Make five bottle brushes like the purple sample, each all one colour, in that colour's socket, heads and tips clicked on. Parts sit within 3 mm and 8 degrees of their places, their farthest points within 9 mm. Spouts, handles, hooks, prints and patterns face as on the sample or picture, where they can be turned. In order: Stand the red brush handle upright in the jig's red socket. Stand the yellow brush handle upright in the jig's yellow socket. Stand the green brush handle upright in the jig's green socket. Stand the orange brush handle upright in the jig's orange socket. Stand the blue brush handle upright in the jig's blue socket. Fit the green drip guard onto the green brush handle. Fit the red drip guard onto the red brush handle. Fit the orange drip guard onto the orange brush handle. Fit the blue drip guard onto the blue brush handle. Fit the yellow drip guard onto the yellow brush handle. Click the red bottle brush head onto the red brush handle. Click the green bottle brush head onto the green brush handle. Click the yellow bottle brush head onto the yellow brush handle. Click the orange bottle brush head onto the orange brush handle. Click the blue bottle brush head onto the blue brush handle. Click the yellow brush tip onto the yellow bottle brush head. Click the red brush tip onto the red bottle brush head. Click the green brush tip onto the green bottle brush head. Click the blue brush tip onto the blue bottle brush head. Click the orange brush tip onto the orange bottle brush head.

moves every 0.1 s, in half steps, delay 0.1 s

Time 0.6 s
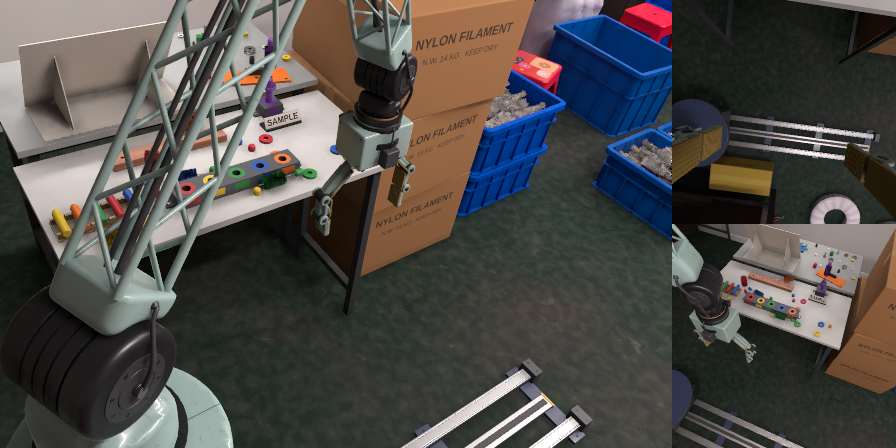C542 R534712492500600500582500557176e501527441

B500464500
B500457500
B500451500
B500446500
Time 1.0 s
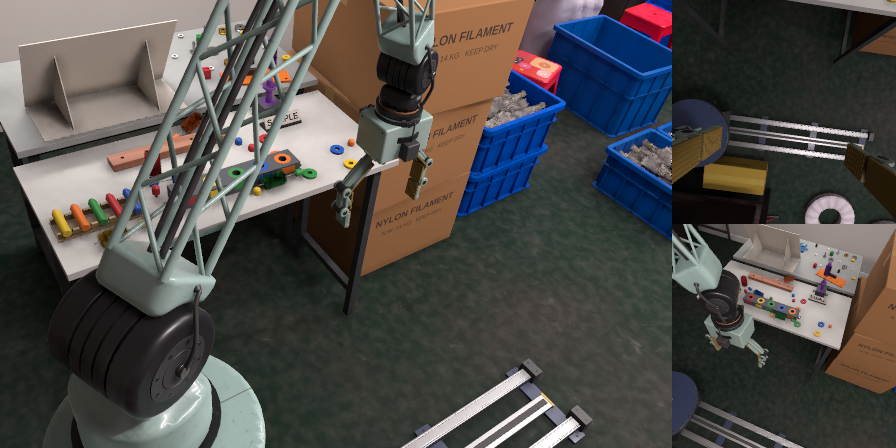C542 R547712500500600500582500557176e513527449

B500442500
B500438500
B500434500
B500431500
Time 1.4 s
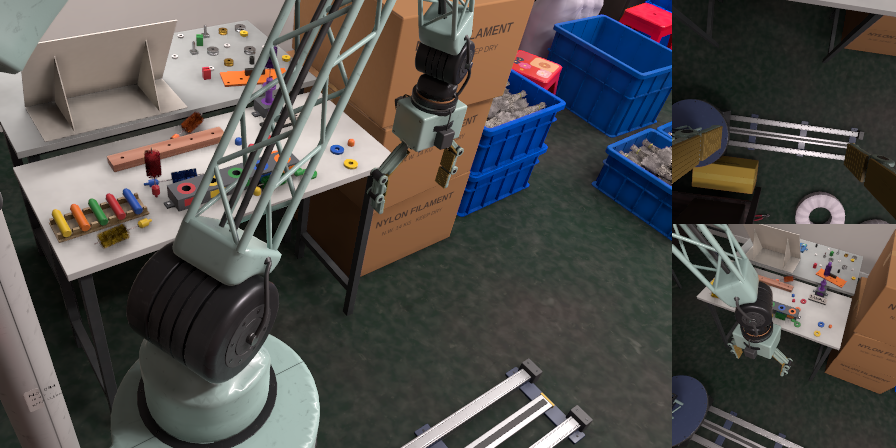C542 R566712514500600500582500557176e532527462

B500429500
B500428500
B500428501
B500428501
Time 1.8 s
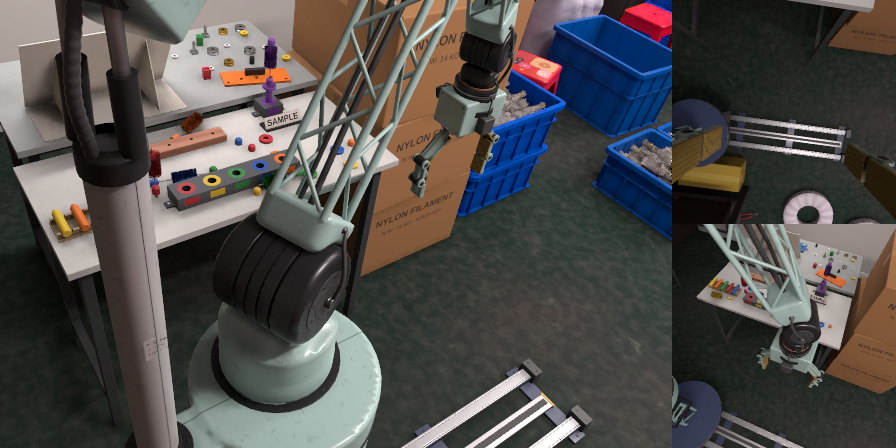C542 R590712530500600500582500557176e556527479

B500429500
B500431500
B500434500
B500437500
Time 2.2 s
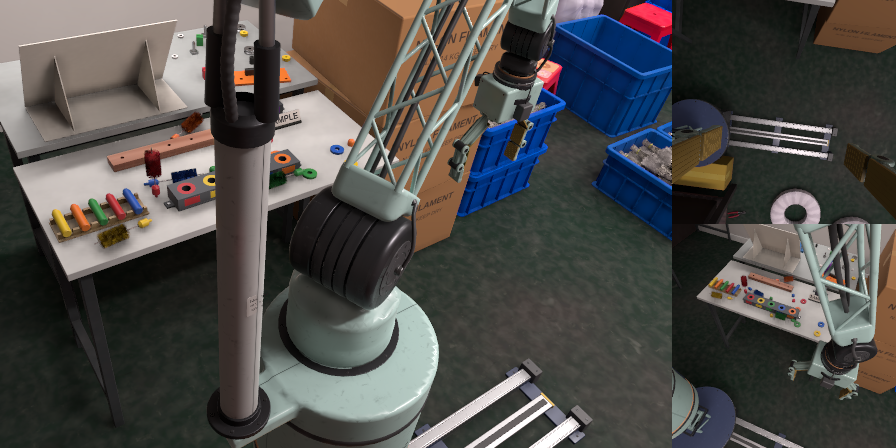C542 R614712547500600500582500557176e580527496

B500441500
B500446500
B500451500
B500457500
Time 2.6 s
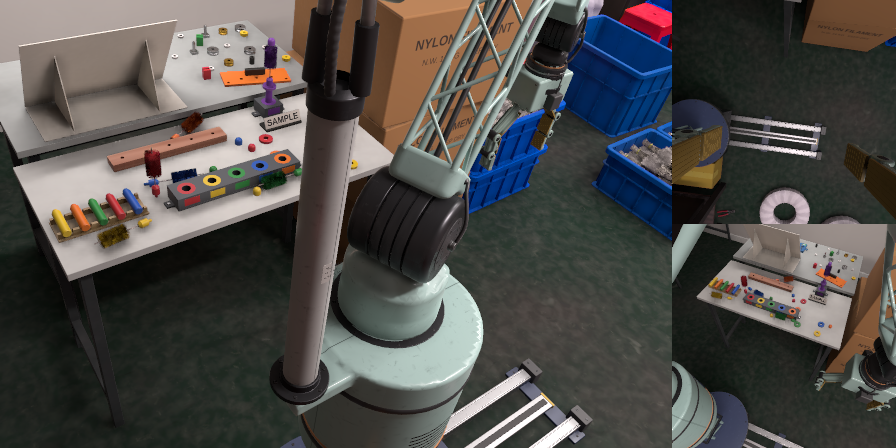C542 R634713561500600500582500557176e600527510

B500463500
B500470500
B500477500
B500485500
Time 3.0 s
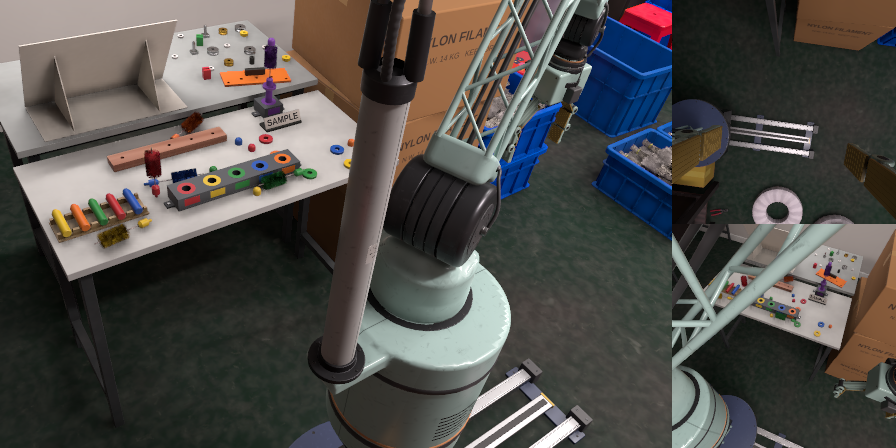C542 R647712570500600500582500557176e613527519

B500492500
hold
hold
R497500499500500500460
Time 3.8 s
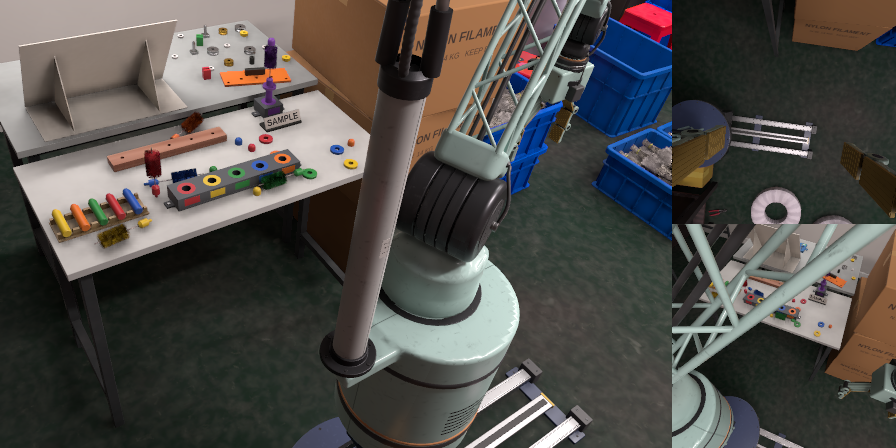C542 R646713572500600500582500557162e615527521

R397506491495472508460
R386506491493466509460
R381504488491462512460
R381504490492462514460
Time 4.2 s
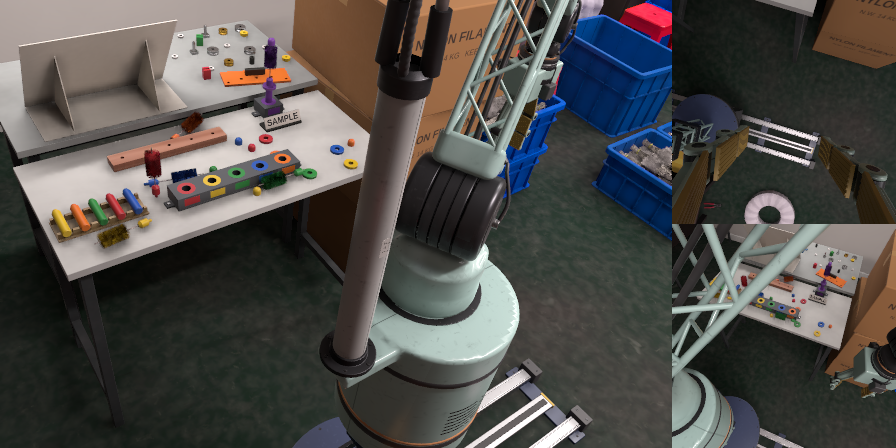C542 R627714571497600496570505571104e605525525

R381504488493462515460
R383504488493462515460
R381504488490462514469
R382504486490462514500
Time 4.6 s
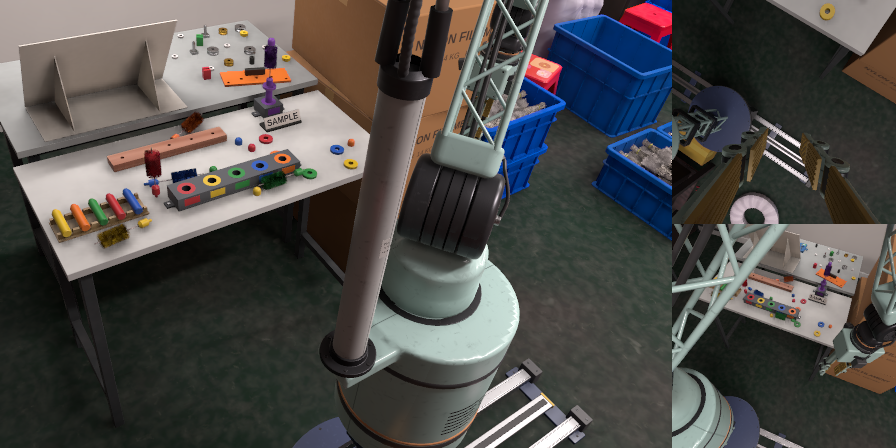C542 R602715568492599489548513587046e593525529

R380502486491462516500
R382502486493462515500
R382502486493462515500
R382502486493462515500
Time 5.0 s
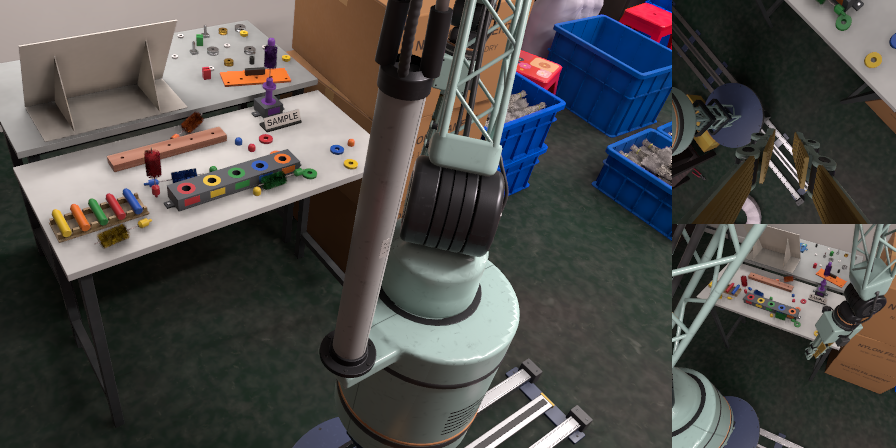C542 R578715565489598481522521595030e578525534

R382502486491462516500
R381502484491462516500
R381502484491464516500
R382502481491464516500
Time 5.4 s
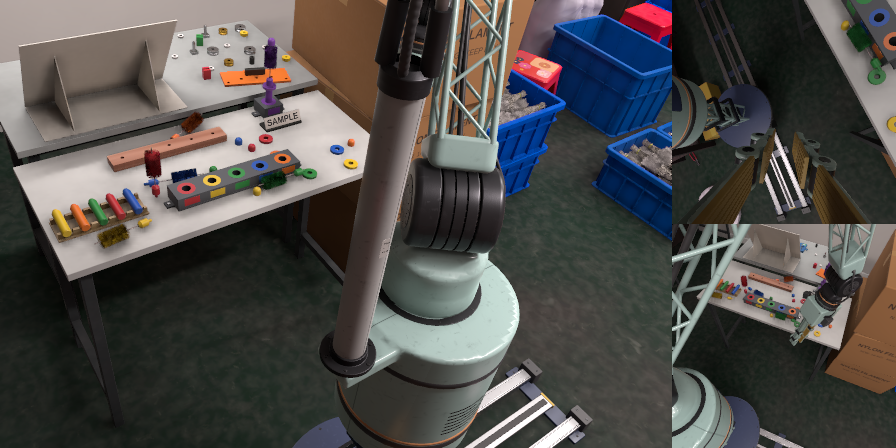C542 R554716562489595472493527596030e563527538

R382502481491462516500
R384502481493462515500
R396502483495468515500
R412502485494474513500
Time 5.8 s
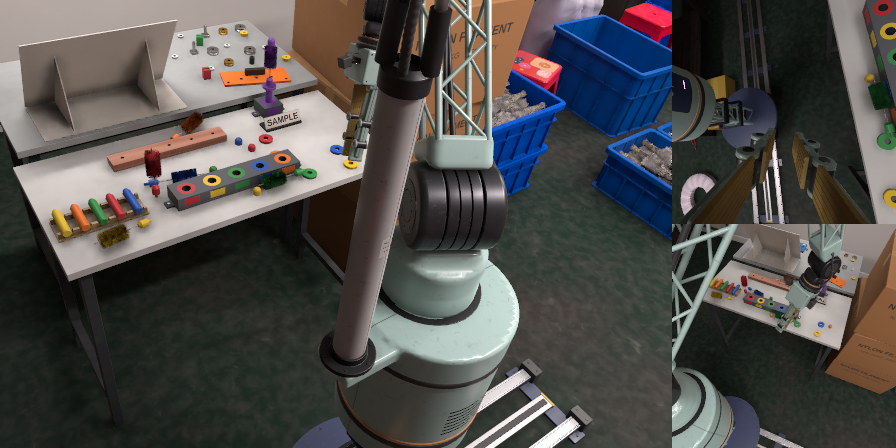C542 R531716558491593464466531589030e545530540

R435502492493480511500
R456500495495488508500
R478500497498494507500
hold
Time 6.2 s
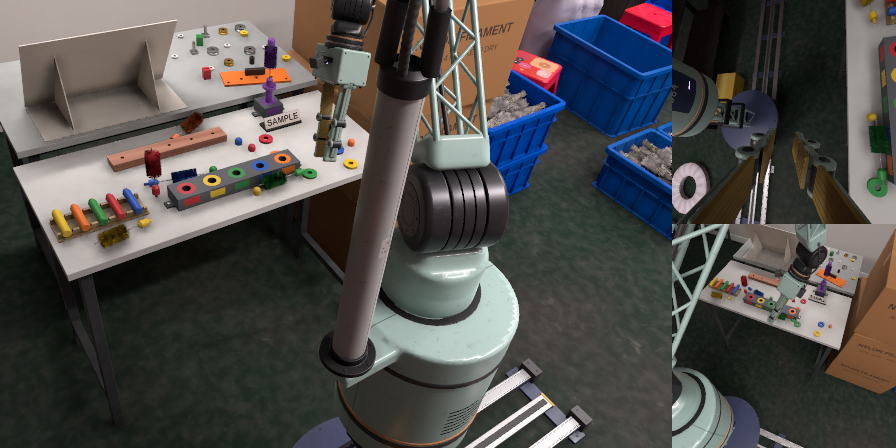C542 R516717556493591459451532581030e534533541

hold
hold
hold
R483504500
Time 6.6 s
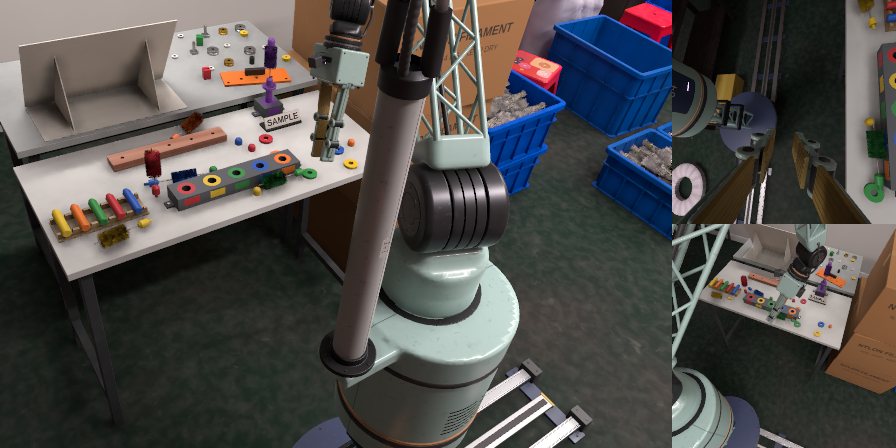C542 R515717556491591459449531580030e535533541

R463510499498496501500
R438516499497488503500
R421518499498478505500
R403518497496470508500
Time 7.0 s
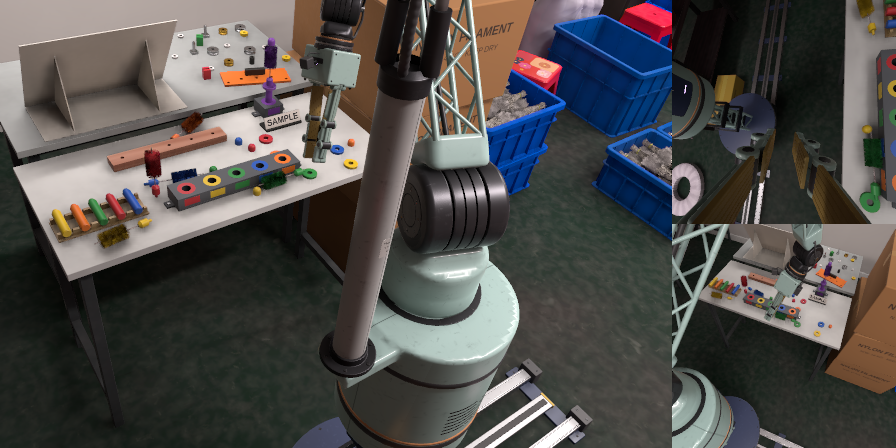C542 R509718556492590458446532578030e529535543

R394516494495466510500
R391516493493466511500
R390512491493464511500
R389512487493464511500
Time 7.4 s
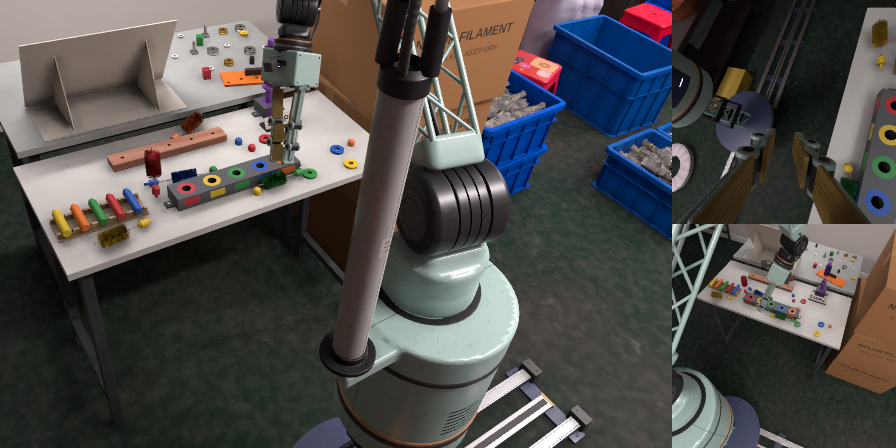C542 R488722555498588453428531562030e512542544

R389510483494464513500
R391508480494466513500
R391506480494466513500
R391508480494466513500
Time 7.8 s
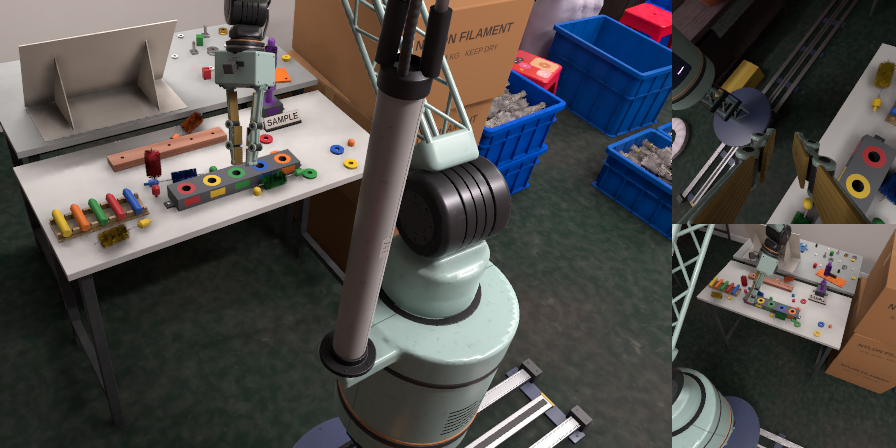C542 R465724552506586450413529539030e493550542

R391510482492466514500
R390512485492466514500
R389516487492464514500
R390518491492464514500
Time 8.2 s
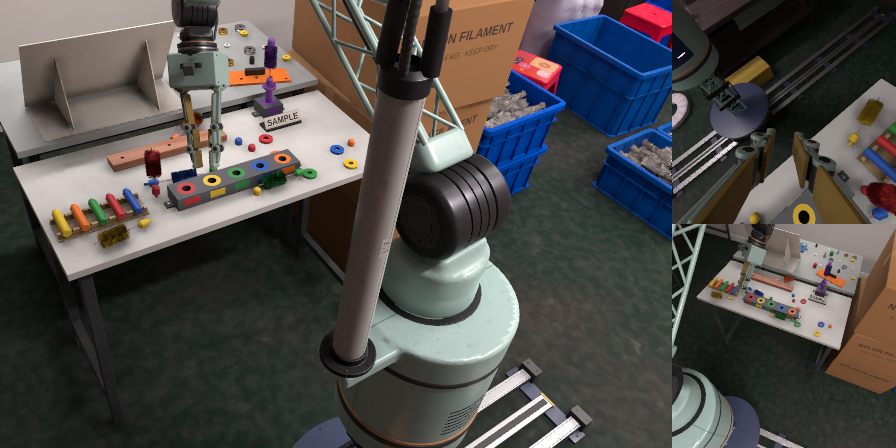C542 R443725548514584448404524514030e476559538

R390524497491466512500
R393528503491466512500
R394532507492466514500
R395536511492466514500
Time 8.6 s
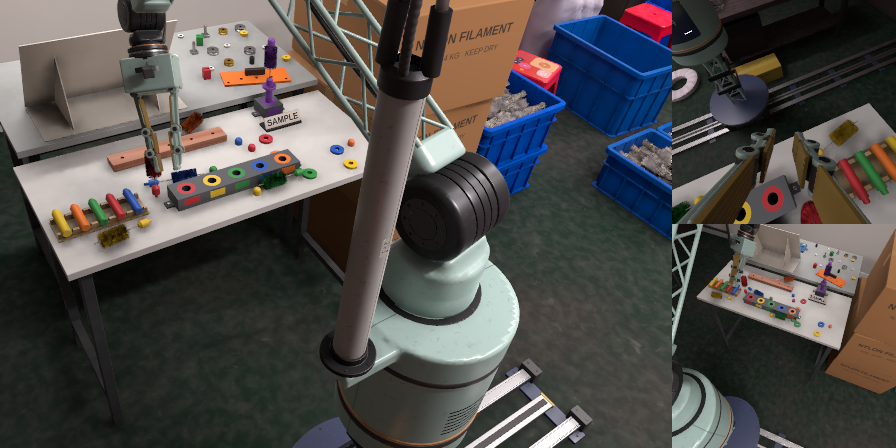C542 R420730547522582448403518487030e459574535

R397542516490466514500
R400550517490466514500
R407554519493468515500
R421558518495470515500
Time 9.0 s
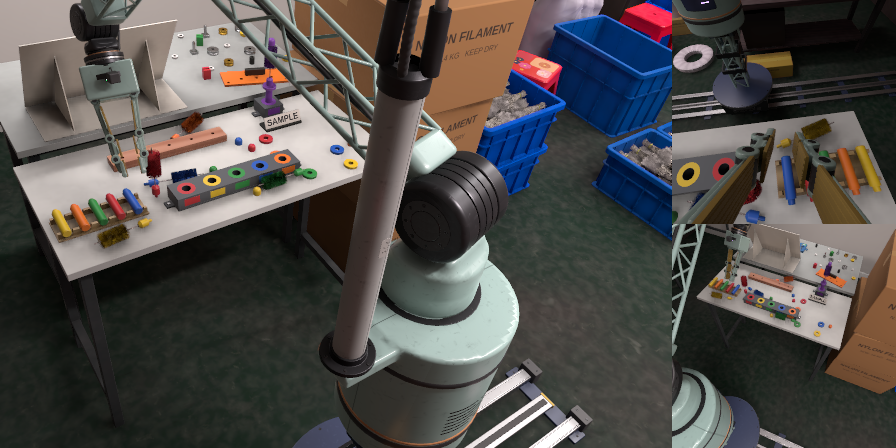C542 R399737550530581449408509462030e445595534

R438560516496474512500
R460554513497484510500
R477546508498492507500
R491530505
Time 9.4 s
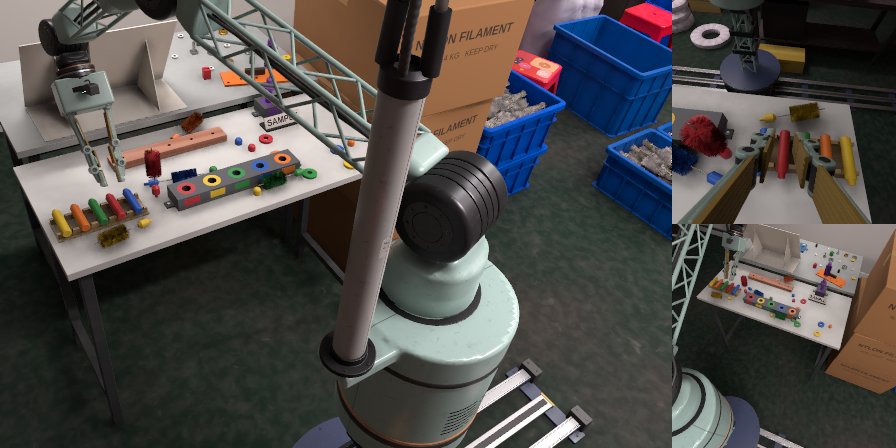C542 R386749553534580451417502445030e435617533

R497520503
R499508503501500502500
hold
hold
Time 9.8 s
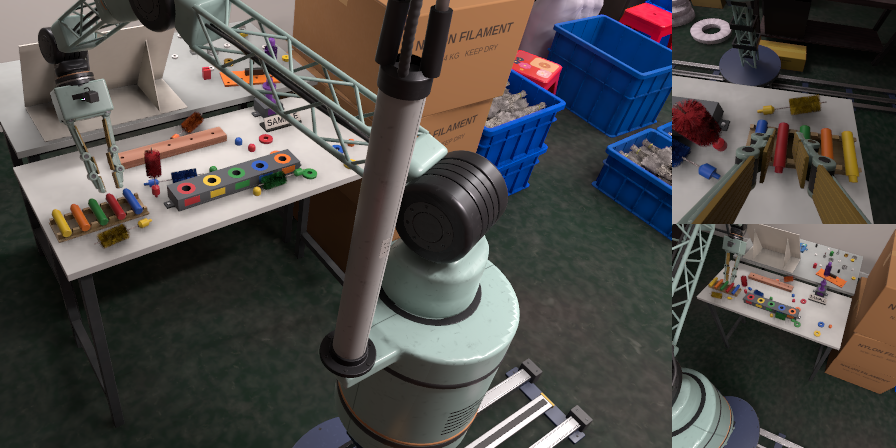C542 R385753553533581451418500443030e435621533

hold
hold
hold
R502518499
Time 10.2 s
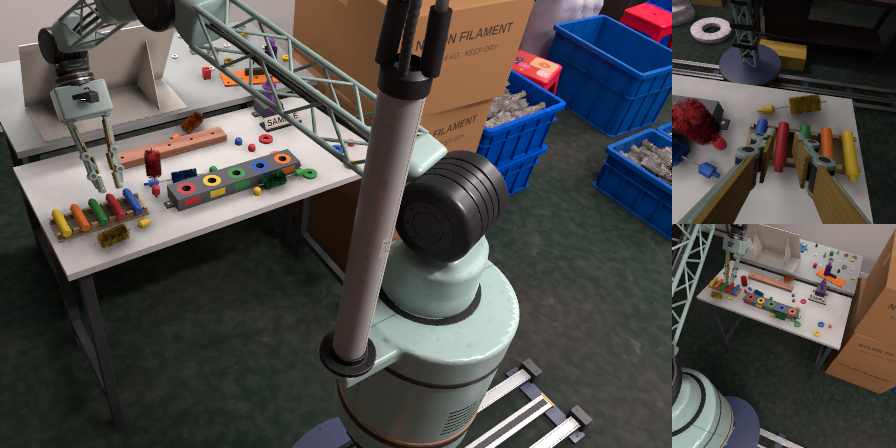C542 R384753553533581451418500443030e435621533

R504538499
R504552499
R502546499
R498532501500500500500
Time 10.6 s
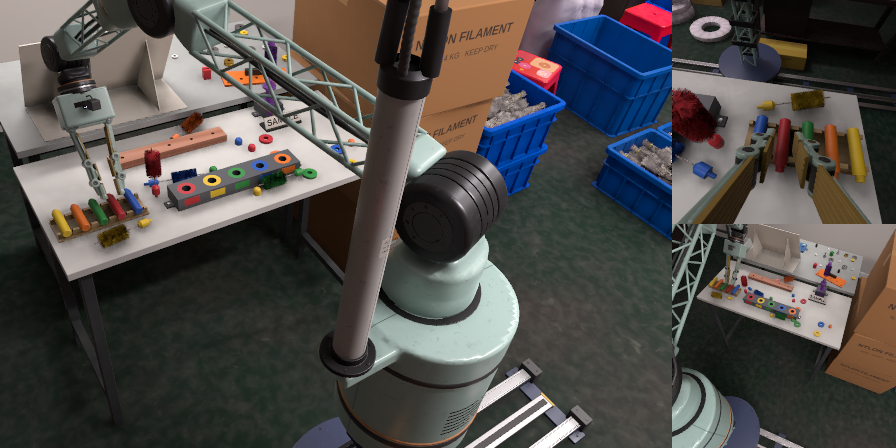C542 R385760553533581451418500443030e434625534

R498520501
hold
hold
hold
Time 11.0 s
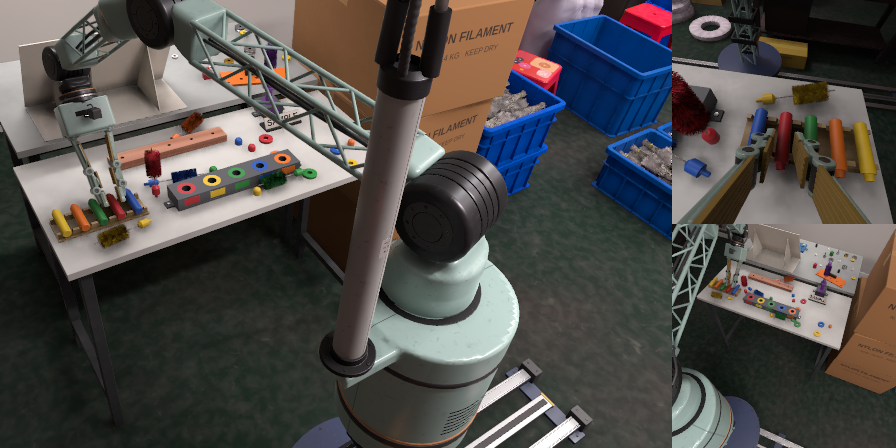C542 R385764553534580451418500443030e433630534

hold
R500500500500500500486
hold
hold
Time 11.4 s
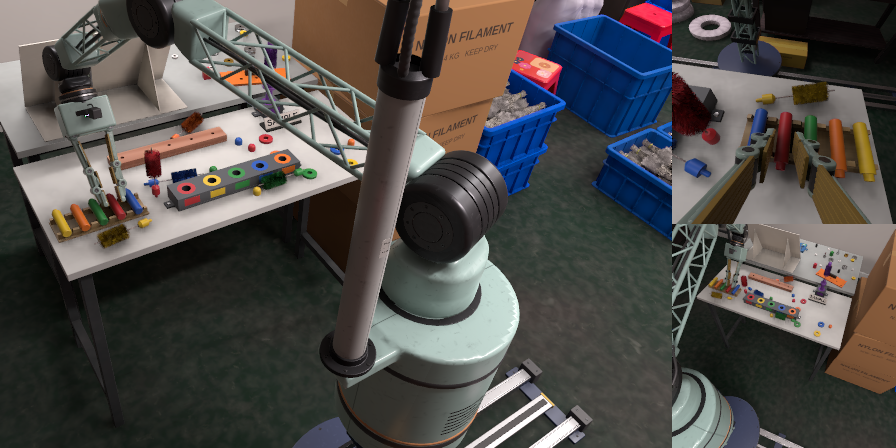C542 R385764553534581451418500443030e433630534

hold
hold
hold
R500500500500500500493
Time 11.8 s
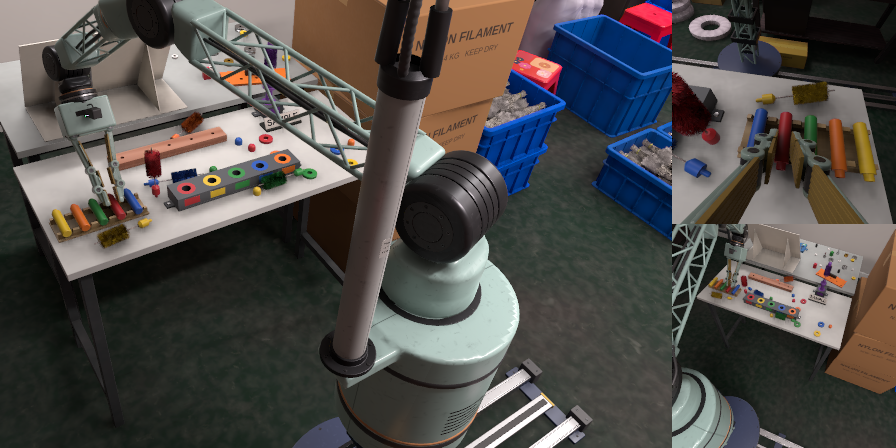C542 R385764553534581451418500443020e433630534

R500500500500500500504
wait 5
R500482500
R502464499503500501500
R504448501511504500500
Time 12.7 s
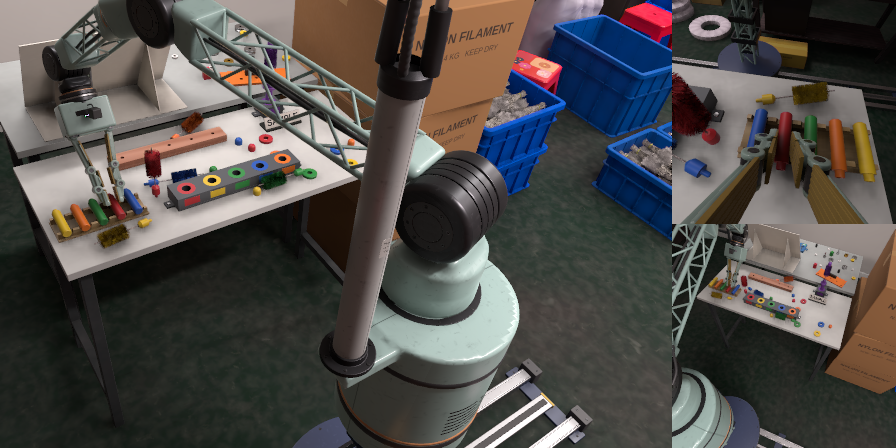C542 R385764553534580451418500443020e434629534

R508448497520506501500
R511452496530508500500
R515456495536508500500
R519462493540508500500
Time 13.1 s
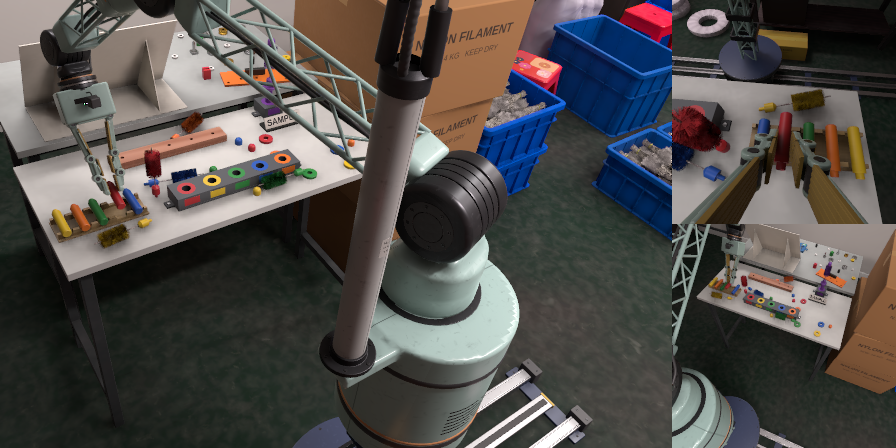C542 R386754553531586459415505447020e436610530

R523464492540508500500
R526466490540508500500
R531468491540506500500
R533470490539506501500
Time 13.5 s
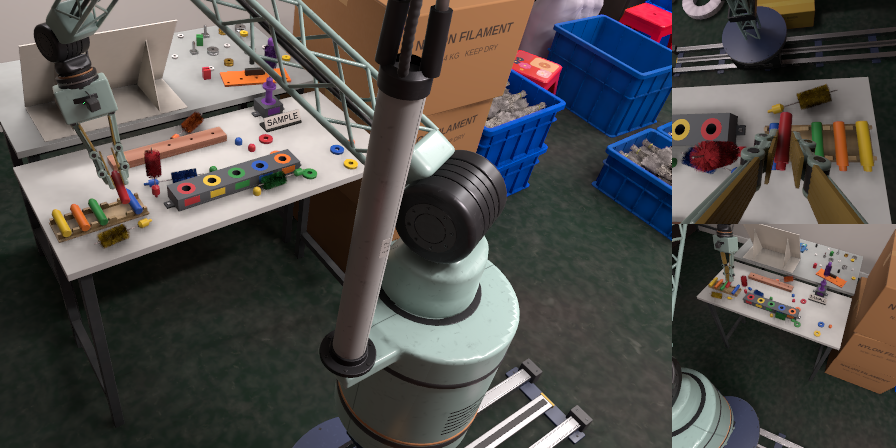C542 R391747551528594482412518457020e438585518

R535470491539506501500
R538470493540504500500
R540472492541502502500
R540474494540502505500
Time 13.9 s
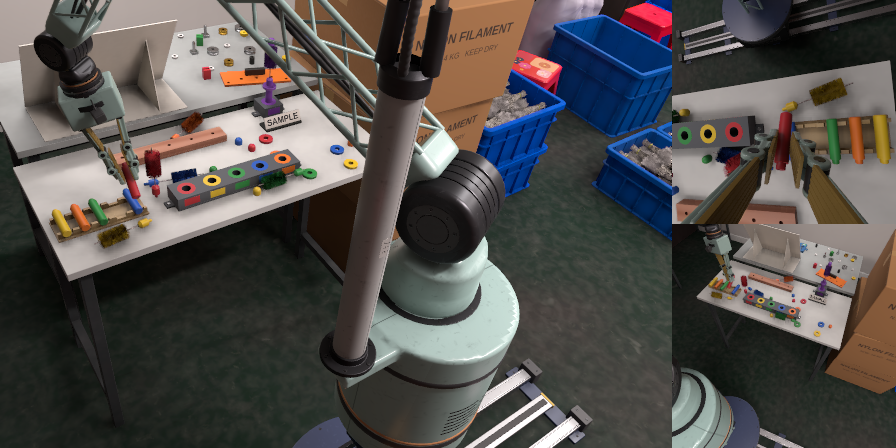C542 R398741550525597507409526467020e442568506

R542476498538502505500
R540478500536502506500
R539480503534500505500
R539486507530500506500
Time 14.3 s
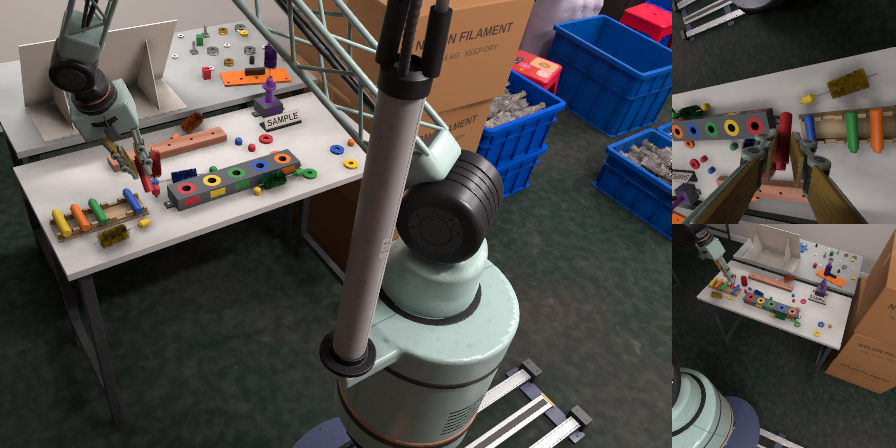C542 R407736549520593532407528475020e444556494

R536488512528500507500
R536494517525500510500
R536498517525498510500
R535504519523498511500
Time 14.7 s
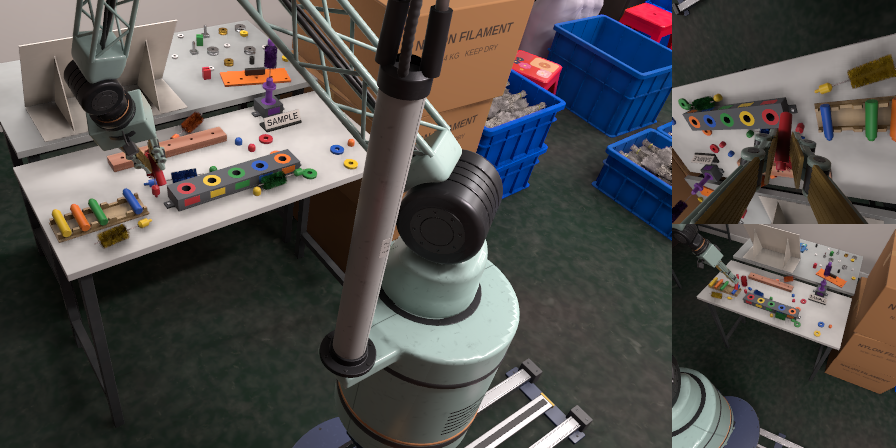C542 R415733551514586549406526480020e446552489

R533506520524498513500
R532512523523498515500
R532516524523498517500
R533522526526498518500
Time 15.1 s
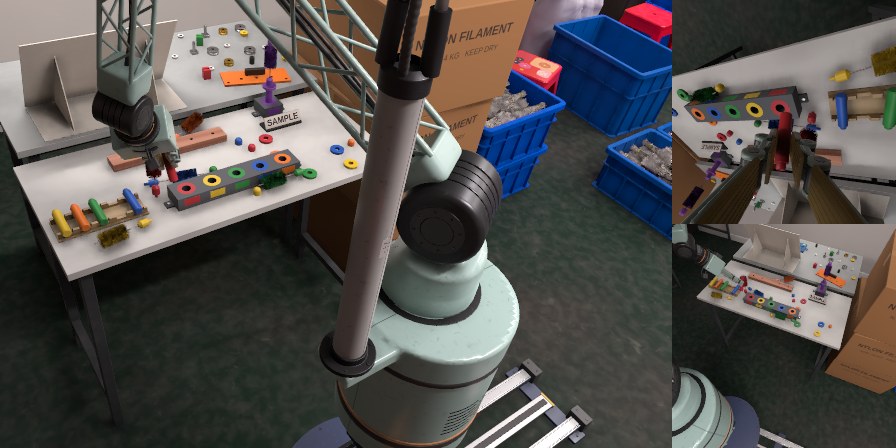C542 R422734555505578562404520482020e444554490

R531528527527498520500
R526534525525500523500
R520536520521500522500
R514534514517500517500
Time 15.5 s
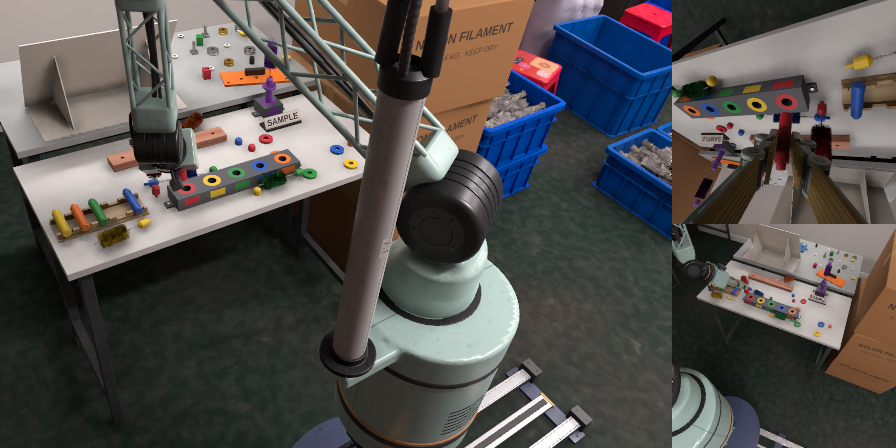C542 R427738559494569572402510483020e438565495

R507530508513500512500
R506522504
R503516503503500503500
R503508501
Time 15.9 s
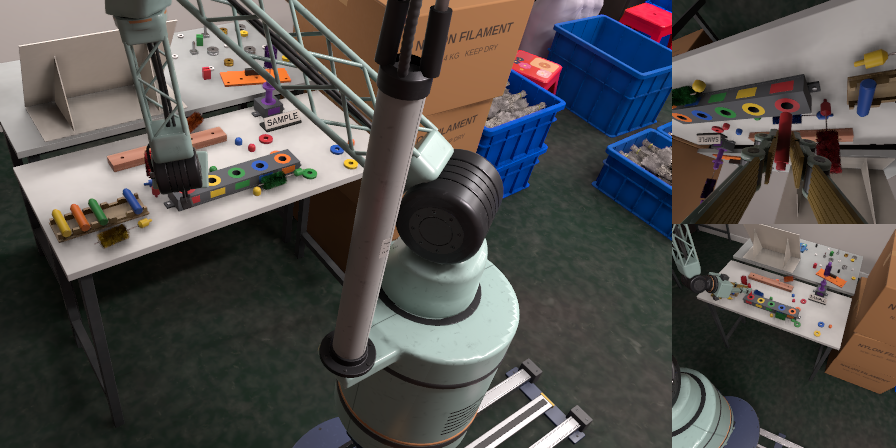C542 R430746562487559579401500483020e432578500

hold
hold
hold
R498514501
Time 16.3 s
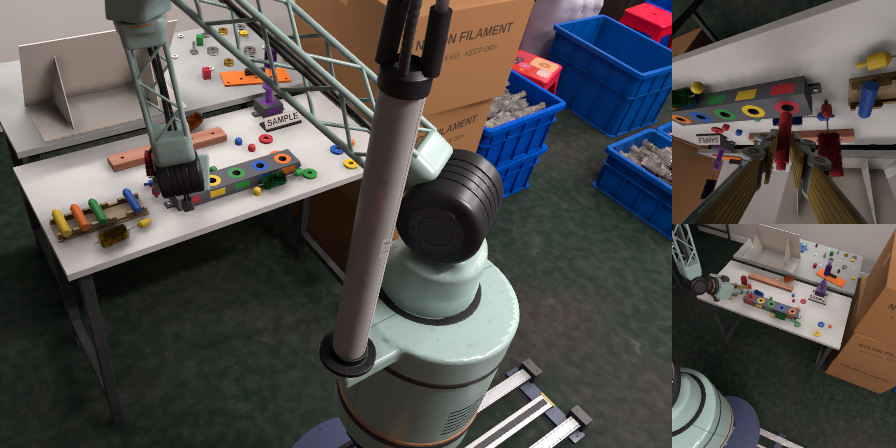C542 R430747562486559580401499483020e431579500

R500528500
R500536500501500502500
R499534498
R499536498
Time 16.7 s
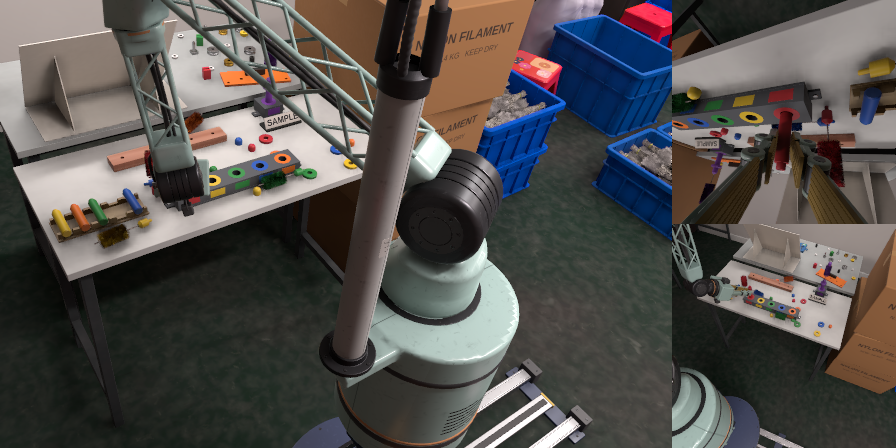C542 R430751562486559580401499484020e429584501

R500534500
R502524499
R500514500
R500508500
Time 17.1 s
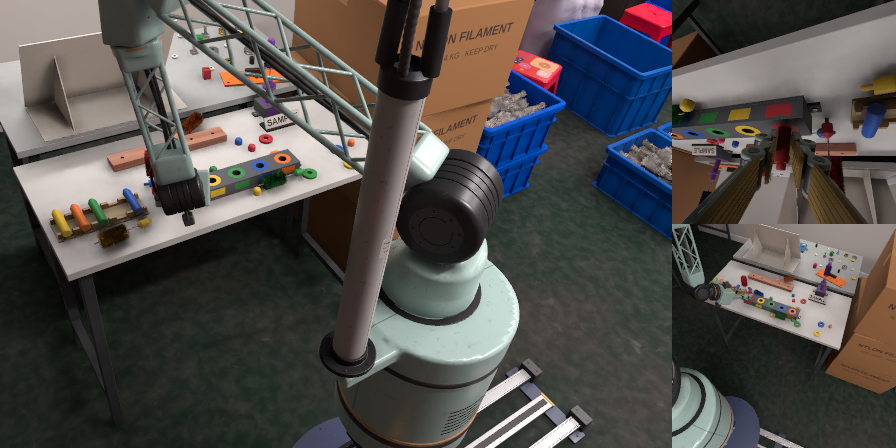C542 R430758562486559580401499483020e426591503

hold
hold
R500502500499500498510
hold
